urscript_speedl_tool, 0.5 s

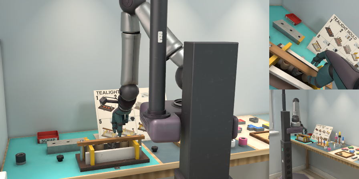R -71 432 1252, 0 100 0, -32 0 95, 38, tips 15 21 125, 24 73 126, 7 73 125, -10 40 66, -21 39 60. Base. Camera 565, 0 19 98, 100 -1 0

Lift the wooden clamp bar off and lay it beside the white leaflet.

speedl(in_tool([0.000, 0.004, 0.062, 0.00, 0.00, 0.00]), a=5)
rq_move(156)
set_thumb([0.000, 0.000, 0.000])
set_index([0.000, 0.000, 0.000])
set_middle([0.000, 0.000, 0.000])
set_ring([0.000, 0.000, 0.000])
set_little([0.000, 0.000, 0.000])
set_base([0.000, 0.000, 0.000])
